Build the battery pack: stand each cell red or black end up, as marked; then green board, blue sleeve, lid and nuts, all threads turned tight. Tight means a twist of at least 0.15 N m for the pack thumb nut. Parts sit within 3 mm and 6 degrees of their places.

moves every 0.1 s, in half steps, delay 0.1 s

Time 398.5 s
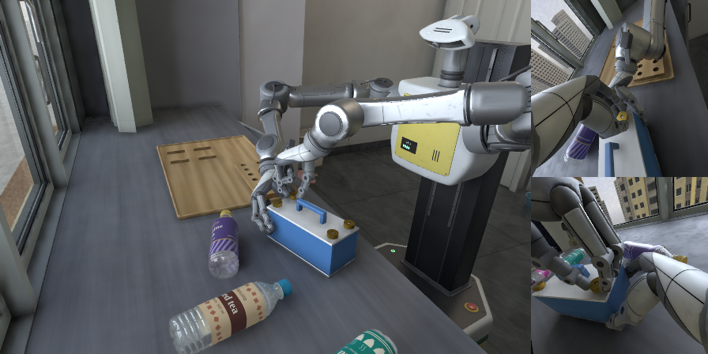C526 R512623432553558438424500435084t510501634i527605637m509599636r489546560e508578567 L517606436499600499574500433015t516465634i525432635m507434635r488453560e615541387

Rt493531498 L500498500502604498500t500485495e416572532
Rt493531498 L500498500502606498500t500485495i499510497
Rt494531498 L502498502500606500500t500485495
Rt494531498 L502498502500604500500t500486495e404522585
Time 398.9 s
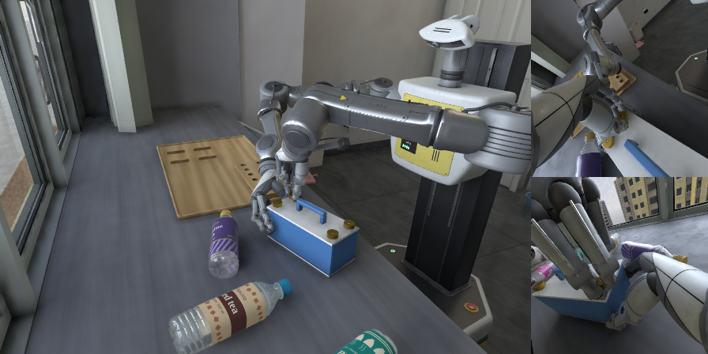C526 R512623433553558438424500435084t510501634i527605637m509599636r489546560e508578567 L517606436499600500509500400015t516464634i526431635m507433635r488453560e601556391

Rt494531499 L502498502500594498500t500485495e415504591
Rt494531499 L502498502498558498500t500486495
Rt494531499 L504498503498522498500t500485495
Rt494531498 Lt500485495
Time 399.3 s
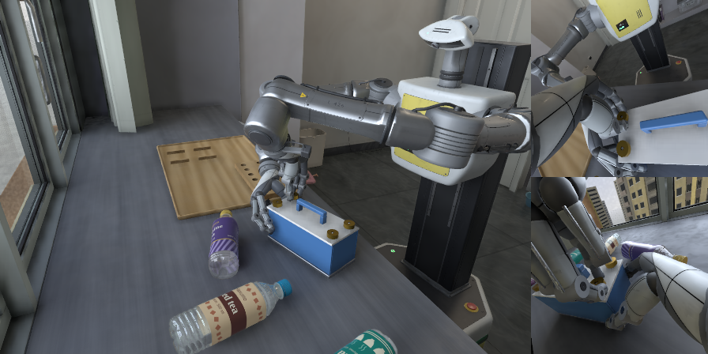C526 R512623433553557438424500435084t510501634i527605637m509599636r489546560e508578567 L516606436499600501450501414015t516464634i526432635m507433635r488453560e586558405

Rt494531498 Lt499490497i498506498m500505498
Rt494531498 Lt500493498i499504499m500503499
Rt494531499 L504496501t500498500i500501500m500501500
Rt494531499 L502492500t500499500i501500500m500499500
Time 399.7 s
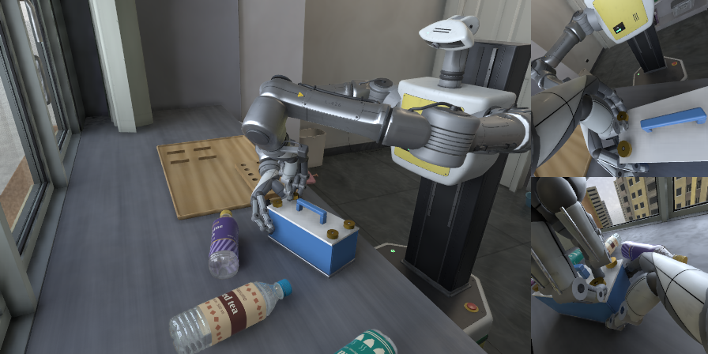C526 R512623433553557438424500435084t510501634i527605637m509599636r489546560e508578567 L517606436500600501448501415016t516465634i526432635m507433635r488453560e585558406

Rt494531499 L502484500t500500499
Rt494531499 L504476501500490502500t500500499i500499499m500499499
Rt494531498 L504482499500454502500t500501500m500499500
Rt494531498 L504494499500416500500t499504500i499497500m500497500r500502504e561484437
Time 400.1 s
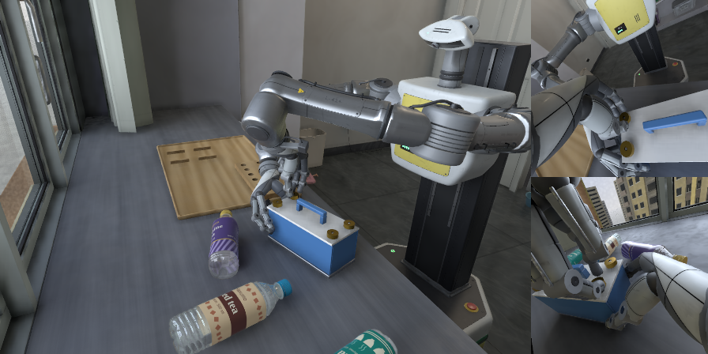C526 R512623433553557438424500435084t510501634i527605637m509599636r489546560e508578567 L516603436499600501450500413017t516465633i527432635m507432635r488453560e586557406

Rt494531498 L505500497500398500500t499504501i499498501r500501505
Rt494531499 L506498499502396500500m500498500r500501506e587468434
Rt494531499 L506498501504396501500r501501506
Rt494531499 L504496501502396502500r501501505e578442466
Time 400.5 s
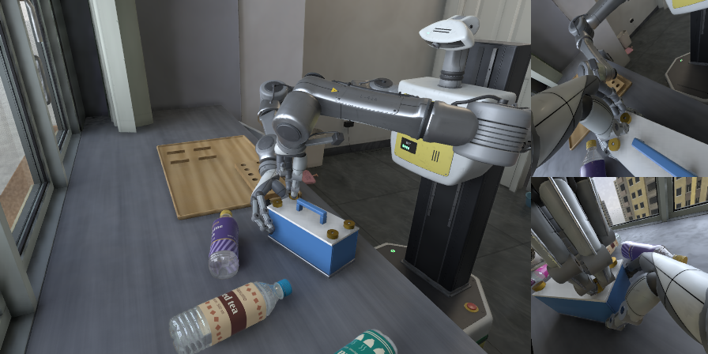C526 R512623433553557438424500435084t510501634i527605637m509599636r489546560e508578567 L517603436500600499515499401024t515469634i526429635m507429635r488454565e602551392

Rt494531499 L504498503502400502500r500502504
Rt494531499 L504496503502406502500r500501502e549414510
Rt494531499 L504498503502414502500
Rt494531499 L504498503500420502500
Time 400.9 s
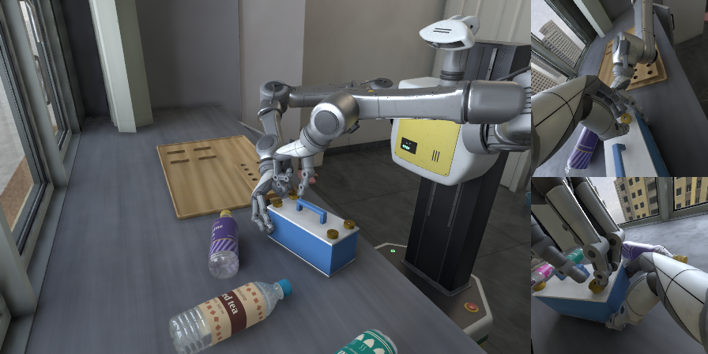C526 R512623433553558438424500435084t510501634i527605637m509599636r489546560e508578567 L517603436501600500577499437025t515470635i526429635m507429635r489457571e616536389

Rt494531499 L505498503500422502500e504448529
Rt495531499 L505498505500416502500e491488513
Rt495531499 L504500503500408502500
Rt495531499 L502500502500402502500
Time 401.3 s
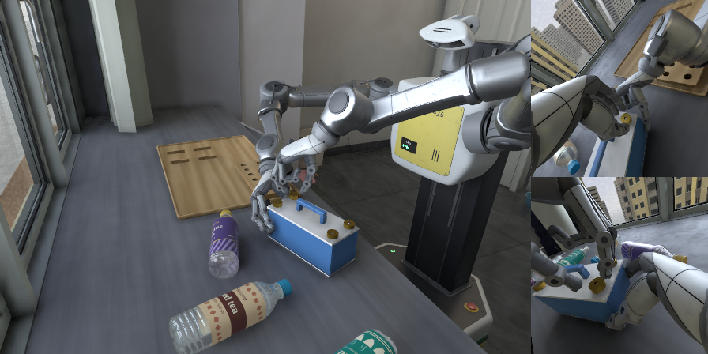C526 R512623433553557438424500435084t510501634i527605637m509599636r489546560e508578567 L517603436501600500600499492025t515470635i526429635m507429635r489456571e618524394

Rt495531499 L499498504500398502500e442478556
Rt495531499 L499498504500396500500
Rt495531499 L502498502498396500500e428476586
Rt495531499 L502498502498394498500
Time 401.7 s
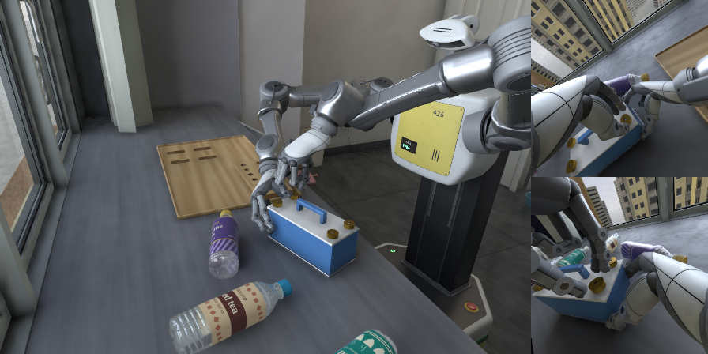C526 R512623433553557438424500435084t510501634i527605637m509599636r489546560e508578567 L517603436499600502579500561025t515470635i526429635m507429635r489456571e609521404

Rt495531499 L502498502498394498500
Rt495531499 L502498502498396498500e427504590
Rt495531499 L504500503498396498500e432506597
Rt495531499 L504498503498396498500
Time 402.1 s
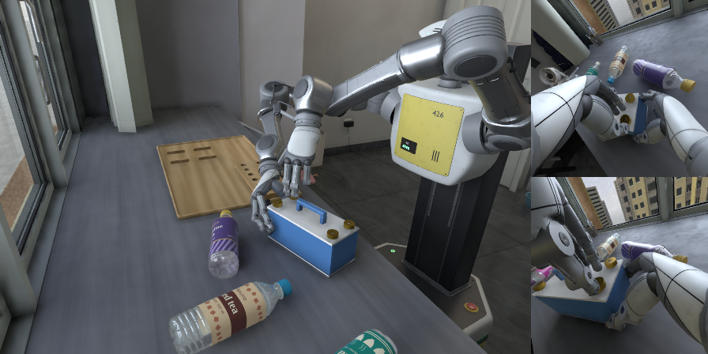C526 R512623433553557438424500435084t510501634i527605637m509599636r489546560e508578567 L517603436499600501514499599025t515470635i526429635m507429635r489456571e595519421

Rt495531499 L501500504499400496500
Rt495531499 L502510502501434496500
Rt495531499 L504522503500474498500
Rt495531499 L506518501
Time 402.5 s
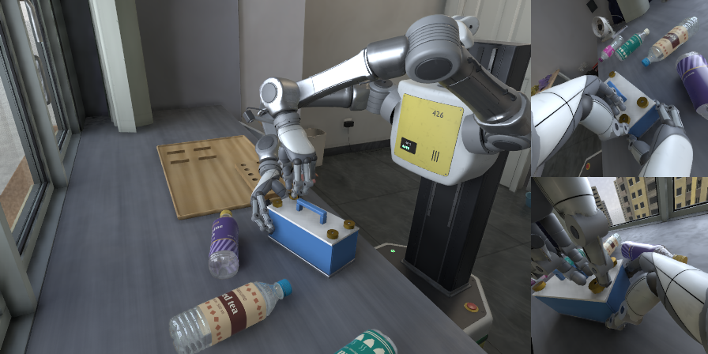C526 R512623433553557438424500435084t510501635i527605637m509599636r489546560e508578567 L516604437500600500451499587025t515470635i526429635m507429635r489456571e584523434

Rt495531499
Rt495531499
Rt495531499
Rt495531499 Lt500498500i500501500m500501500
Rt495531499 Lt501494500i500505500m500504500
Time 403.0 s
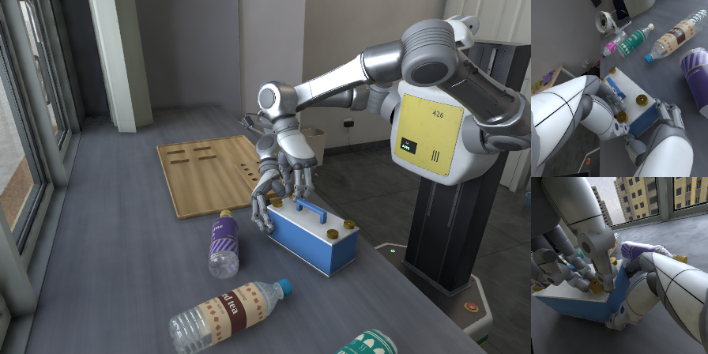C526 R512623433553557438424500435084t510501635i527605637m509599636r489546560e508578567 L517606437500600500449500586024t515470635i526429635m507429635r489456571e583525434

Rt495531499i499495502 Lm500505500
Rt495531499 Lt501494500i500505500m500505500
Rt496531499m498479498 Lt500496499i500502500m499501500
Rt496531499 Lt501490497i499504499m499504498r500500499
Rt496531499 Lt502483494i499507497m499507496r500500497
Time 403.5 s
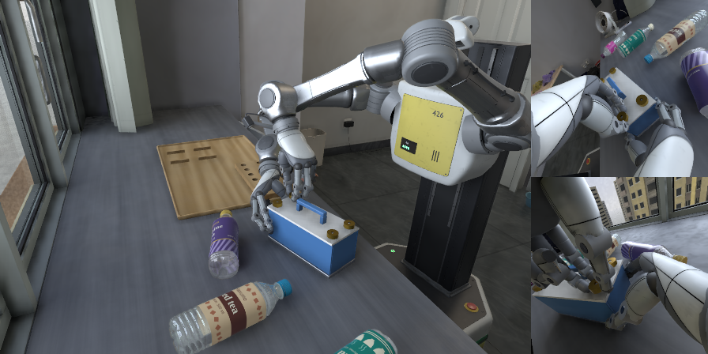C526 R512623433553557438424500435086t510501634i526608636m508599636r489546560e508578567 L517606437500600500449500586018t516466635i526433636m507432636r489456571e583525434

Rt496531499 Lt502482494i498508497m500508496
Rt495531499 L504498499500504500500t501488496i499506498m500506498r500500497e497500504
Rt495531499 L505498497500538500500t501488496r500500497e515484487
Rt495531499 L505498497500578500500t501488496m500505498r500500497
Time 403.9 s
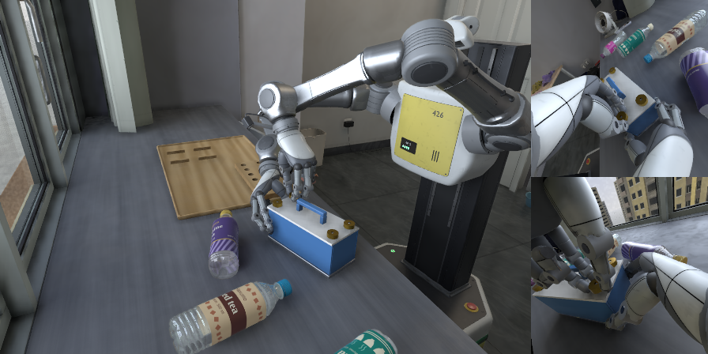C526 R512623433553557438424500435086t510501634i526608636m508599636r489546560e508579567 L517606437500600500450500587016t516465634i525433635m507432635r489456568e583524435

Rt495531499 L507496497500600500500t501487496m500505498r500500497
Rt495531499 L505496497500604502500t501484495m500506498r500499497
Rt495531499 L505498497500606502500t501482494i499506498r500499497e560488422
Rt495531499 L505498497502606500500t501481494r500499497
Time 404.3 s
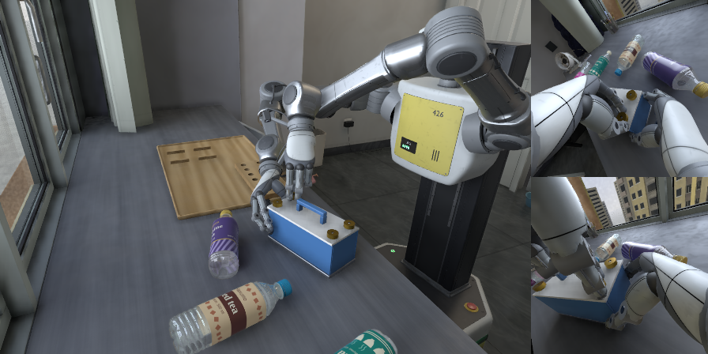C526 R512623433553557438424500435086t510501634i526608636m508599636r489546560e508579567 L517606437500600500512500599016t516466634i526434635m507433635r489456564e593519424

Rt495531499m500479497 L505496497502606500500t501481494r500499498e566512411
Rt495531499 L505498497502604502500t501482494m499507497r500499499
Rt495531499 L505498497502604502500t501482494r500498499e565528417
Rt495531499m499479497 L503498495502604502500t501482494
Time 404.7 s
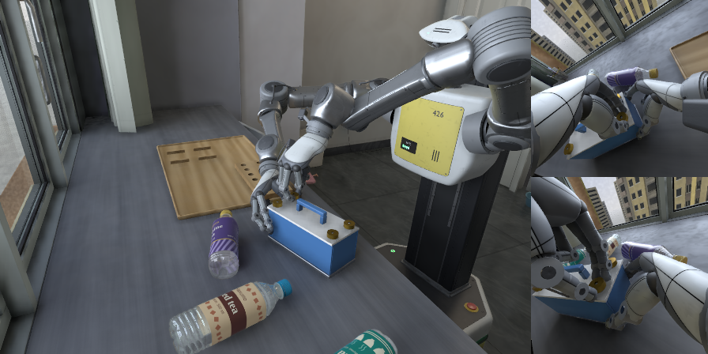C526 R512623433553557438424500435086t510501634i526608636m508599636r489546560e508579567 L517606437501600500578500562016t516465634i526434635m507433635r489455561e606520407

Rt495531499 L503498496502600502500t501482495i499507498m500507497
Rt495531499 L503498495502592500500t501482495
Rt495531499 L501498496502584500500t501483495e514504489
Rt495531499 L499498496502576502500t500483495e503522484
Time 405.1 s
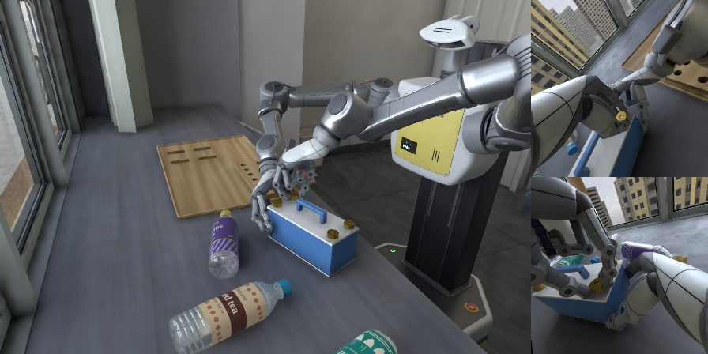C526 R512623433553557438424500435086t510501634i526608636m508599636r489546560e508578567 L518606437501600499600499495015t516465634i526433635m506432635r489453560e617524395

Rt495531499i500491502 L498498498500570502500t500483494e494568460
Rt495531499 L498498498500576500500t500483494e483618444
Rt495531499 L499498496502588500500t500483494
Rt495531499 L501498496502598500500t500483494
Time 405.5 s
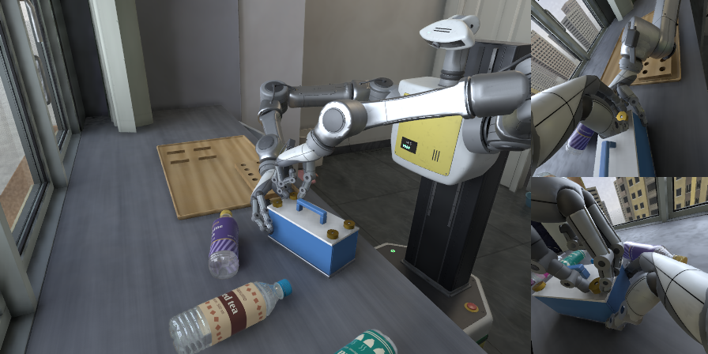C526 R512623433553558438424500435086t510501634i526607636m508599636r489546560e508578567 L517606436500600499582499443016t516465634i526434635m507433635r489453560e616536388

Rt495531499 L500498500502604500500t500483495
Rt495531499 L500498500502604498500t500484495i498509497
Rt495531499 L500498500500606498500t500484495e404550561
Rt495531499 L500498502500606500500t500484495
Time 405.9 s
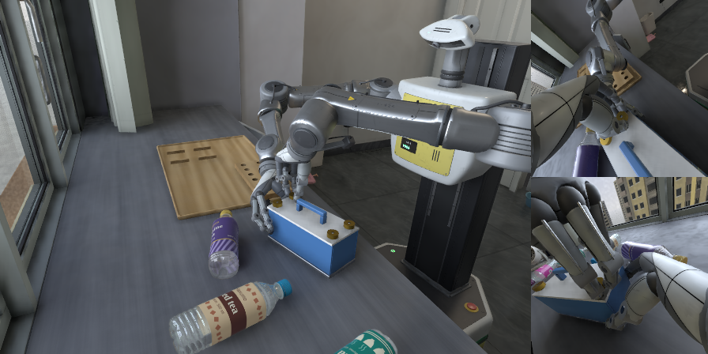C526 R512623432553558438424500435086t510501634i526607637m508599636r489546560e508578567 L517606436499600500523500403015t516464634i526433635m507432635r489453560e604555389

Rt495531499 L500498502500604500500t500485495e405516589
Rt495531499 L502498502498584498500t500485495
Rt495531499 L502496502498546498500t500485495
Rt495531499 Lt500485495
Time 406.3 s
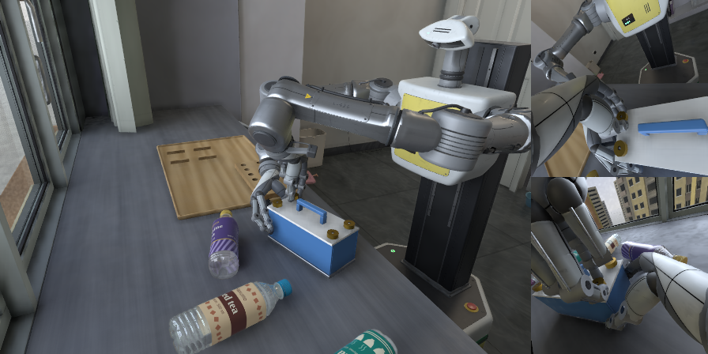C526 R512623433553557438424500435086t510501634i526607637m508599636r489546560e508578567 L517606436499600501454500411015t516464634i526433635m507432635r489453560e587559404

Rt495531499 Lt500484495
Rt495531499 Lt499487496i498507498m500507497
Rt494531499 Lt499493498i499504499m500504499
Rt494531499 Lt500499500i500501500m500501500
Rt494531499 L502490500t500501500i501500500m500499500
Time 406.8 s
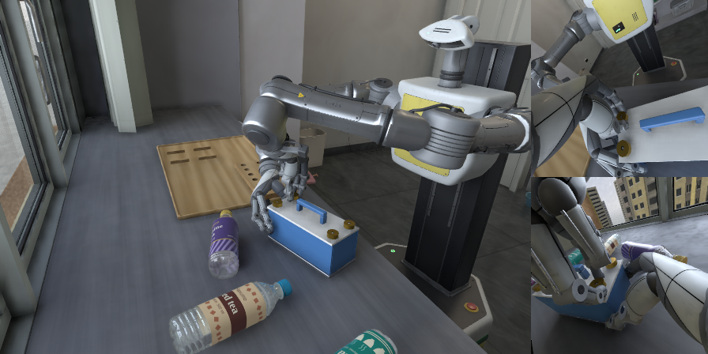C526 R512623433553557438424500435086t510501634i526607637m508599636r489546560e508578567 L517606436500600501448500415016t516464634i526433635m507432635r489453560e586559406

Rt494531499 L502480500i500499500
Rt494531499 L504476501500482500500t500500499m500499499e507484495
Rt494531499 L504486501500442500500t500502500i500499500r500500501e543484458
Rt494531499 L504496499500408500500t499504500i500497500m500497500r500502505e569484430
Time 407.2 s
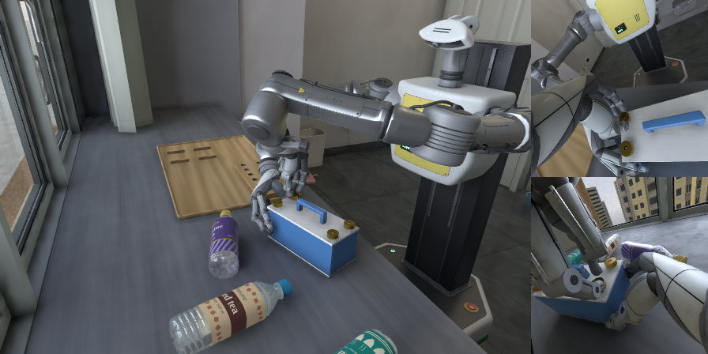C526 R512623433553557438424500435086t510501634i526607637m508599636r489546560e508578567 L517603436500600500452500412018t516465634i526432636m507430635r489453560e586557405

Rt494531499 L507498497500396500500m500499501r500501505
Rt494531499 L506498499502394502500r500501506e586466435
Rt494531499 L504498501502394502500t500501500r500501505
Rt494531499 L504498501502396502500t500501500r500502505
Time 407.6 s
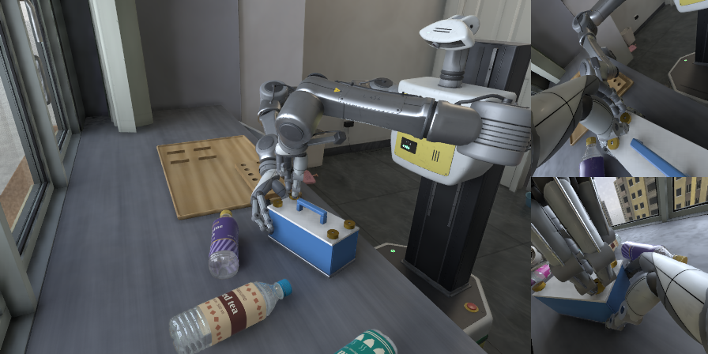C526 R512623433553557438424500435086t510501634i526607637m508599636r489546560e508578567 L517603436500600499521499402024t515469634i526429636m507428636r489454566e603551391

Rt494531499 L504498503502402502500e560424494
Rt494531499 L504498503502406502500r500501502
Rt494531499 L504498503502412502500
Rt494531499 L505498505501420504500
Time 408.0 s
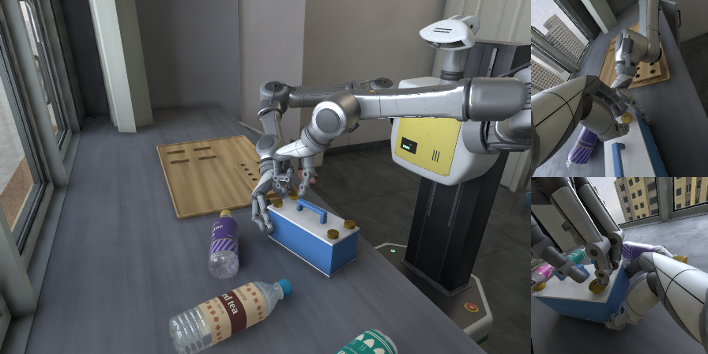C526 R512623433553557438424500435086t510501634i526607637m508599636r489546560e508578567 L517603435501600499581499441025t515470634i526429636m507429636r489457571e616534389

Rt494531499 L505500505500420502500e500468520
Rt494531499 L505500505500414500500
Rt494531499 L502500502500406502500
Rt494531499 L502498502500400502500
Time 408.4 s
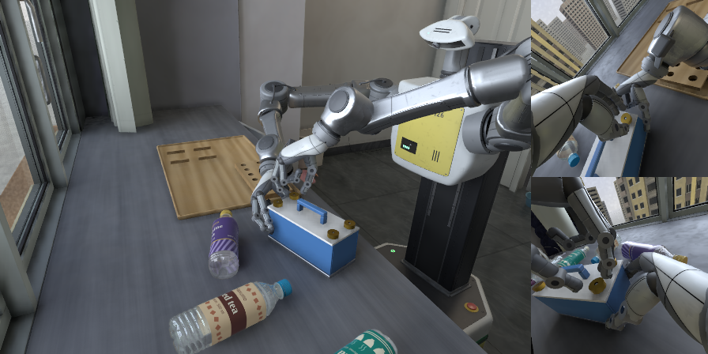C526 R512623432553557438424500435086t510501634i526607637m508599636r489546560e508578567 L517603436501600501600499507025t515470634i526429636m507429636r489457571e616524396

Rt494531499 L501498504498396502500
Rt494531499 L501498504498396500500e428476575
Rt494531499 L499498504498396500500
Rt494531499 L502498502498396498500e425488589
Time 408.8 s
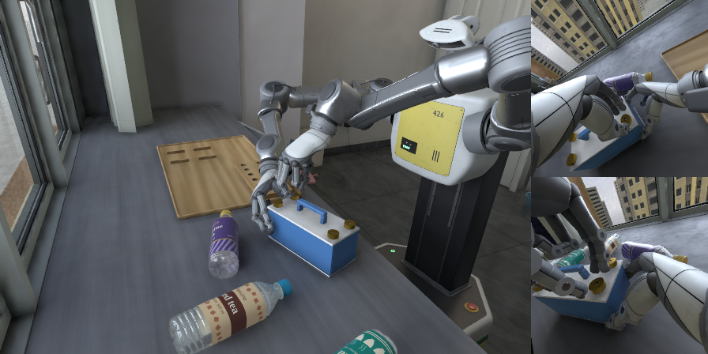C526 R512623432553557438424500435086t510501634i526607637m508599636r489546560e508578567 L517603436500600501574500567025t515470634i526429636m507429636r489457571e607521405

Rt494531499 L502500502498396498500
Rt494531499 L502498502498396498500e431504592
Rt494531499 L504500503498394498500e433510593
Rt494531499 L503498505498396498500
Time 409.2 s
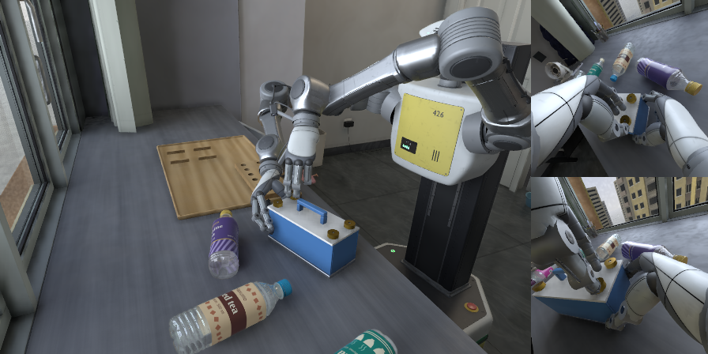C526 R512623433553557438424500435086t510501634i526607637m508599636r489546560e508578567 L517603436499600501507499600025t515470634i526429636m507429636r489457571e593519422

Rt494531499 L501504504500412498500
Rt494531499 L502516502500450498500
Rt494531499 L504520501
Rt494531499i500492502 L506512501
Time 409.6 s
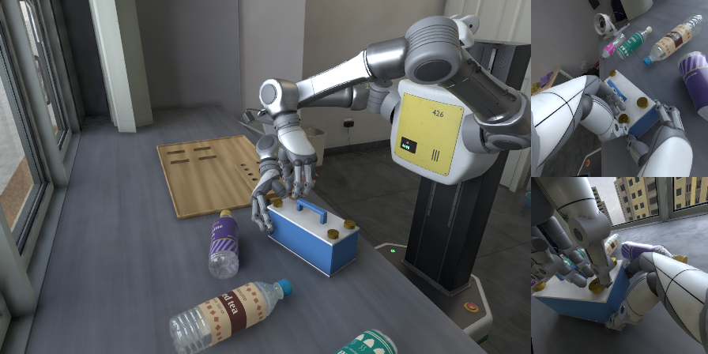C526 R512623433553557438424500435086t510501634i526607637m508599636r489546560e508578567 L516604437499600500449499586025t515470634i526429636m507429636r489457571e584524433

Rt494531499 L504504501
Rt494531499
Rt494531499m499480497
Rt494532499 Lt500498500i499504500m500504499
